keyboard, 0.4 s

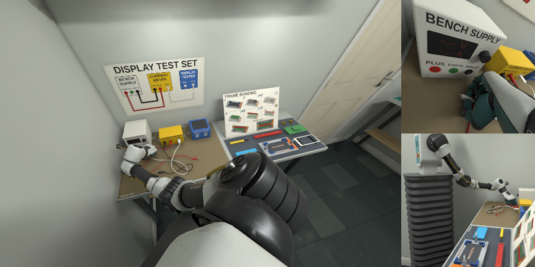R -333 710 483, -19 98 3, 28 2 96, 0, tips 18 36 106, 20 53 108, 6 43 68, -10 40 60, -21 39 54. Base. Head -55 46. Camera 706, 0 72 69, 100 0 0

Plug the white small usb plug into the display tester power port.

> d2 r12 s3 middle 0 0 -3 ring 0 1 -2 little 0 1 -2
